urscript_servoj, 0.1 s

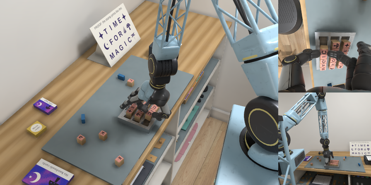R joints 40 43 7 134 18 -7 -45, 472 -257 61, 17 -6 -98, 97 -14 18, 18, tips 0 -24 158, 30 107 170, 0 18 160, -30 105 171. Torso joints 662. Base. Camera 199 599 996, 26 -69 -67, -94 -35 0
servoj([0.7014, 0.7453, 0.1302, 2.3473, 0.3119, -0.1295, -0.7794])
rq_move(224)
set_thumb([0.000, -0.024, 0.158])
set_index([0.030, 0.107, 0.170])
set_middle([0.000, 0.018, 0.160])
set_ring([-0.030, 0.105, 0.171])
set_torso([0.662])
set_base([0.000, 0.000, 0.0000])

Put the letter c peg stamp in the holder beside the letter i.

servoj([0.6903, 0.7434, 0.1183, 2.3501, 0.3151, -0.1263, -0.7797])
rq_move(250)
set_thumb([0.000, -0.022, 0.156])
set_index([0.030, 0.106, 0.170])
set_middle([0.000, 0.014, 0.158])
set_ring([-0.030, 0.105, 0.170])
set_base([0.000, 0.000, 0.0002])
